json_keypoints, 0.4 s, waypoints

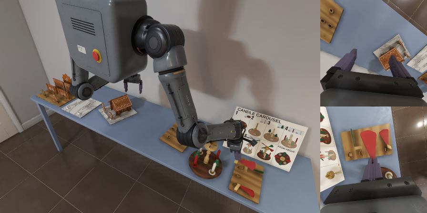R 355 -566 952, 4 -35 -94, -99 -15 1, 3. L 310 205 1096, 0 0 -100, -48 88 0, 94. Base. Camera -428 -594 1755, 64 49 -59, 62 -78 4
{"right": {"points": [349.7, -523.8, 1064.5, 366.0, -564.1, 952.0, 343.7, -567.5, 952.3]}, "left": {"points": [310.4, 205.0, 1215.7, 282.5, 255.1, 1095.9, 337.3, 155.1, 1095.5]}, "base": [0.0, 0.0, 0.000]}

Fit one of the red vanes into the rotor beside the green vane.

{"right": {"points": [324.4, -404.8, 1155.0, 342.3, -446.9, 1043.6, 322.6, -450.3, 1043.5]}, "left": {"points": [310.4, 205.0, 1215.7, 282.5, 255.2, 1095.9, 337.3, 155.2, 1095.5]}}
